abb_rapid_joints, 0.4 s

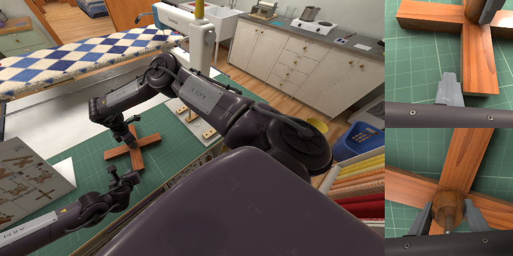R joints 93 2 -126 59 -59 20 -121, 574 -49 51, 0 0 -100, -100 -6 0, 49. L joints 80 30 -131 112 -5 -56 -63, 462 37 21, 67 -24 -71, -33 -94 0, 0. Torso joints 777. Base. Head -44 54. Camera 110 -50 658, 42 -41 -81, -69 -72 0
T_ROB_R: MoveAbsJ [93.1,2.2,-126.3,59.4,-59.2,20.3,-121.5], vmax, fine, tool0;
T_ROB_R: g_MoveTo 48.6;
T_ROB_L: MoveAbsJ [80.3,30.2,-131.0,112.0,-4.9,-55.6,-63.1], vmax, fine, tool0;
T_ROB_L: g_MoveTo 0.0;
Set_torso [777.1];
Set_base [0.0,0.0,0.0];
Set_head [-43.8,54.1];

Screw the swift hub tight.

T_ROB_R: MoveAbsJ [87.1,4.7,-113.9,55.8,-68.0,10.6,-77.7], vmax, fine, tool0;
T_ROB_R: g_MoveTo 38.9;
Set_base [0.0,-0.2,0.0];
